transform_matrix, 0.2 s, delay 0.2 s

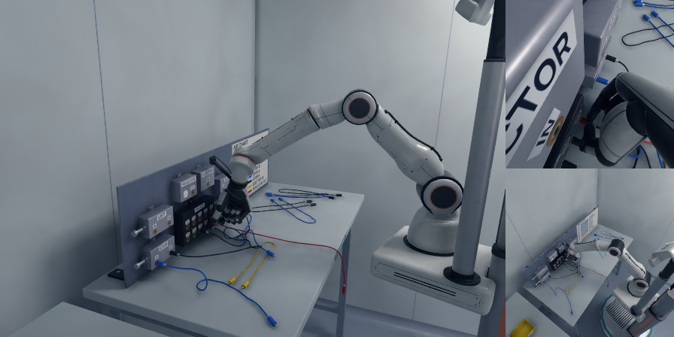R 738 293 892, 25 51 -83, 29 -85 -44, 0, tips 23 53 154, 26 79 157, 9 64 89, -15 61 80, -31 59 72. Base. Camera -225 1230 1471, 62 -74 -26, -77 -64 1
matrix: 0.924 0.291 0.249 0.738 0.132 -0.852 0.507 0.293 0.360 -0.435 -0.825 0.892; gripper: 0.000; thumb: 0.023 0.053 0.154; index: 0.026 0.079 0.157; middle: 0.009 0.064 0.089; ring: -0.015 0.061 0.080; little: -0.031 0.059 0.072
base: 0.000 0.000 0.000

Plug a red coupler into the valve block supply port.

matrix: 0.924 0.291 0.249 0.739 0.132 -0.852 0.506 0.294 0.359 -0.435 -0.826 0.892; thumb: 0.024 0.056 0.152; index: 0.027 0.075 0.155; ring: -0.014 0.061 0.079
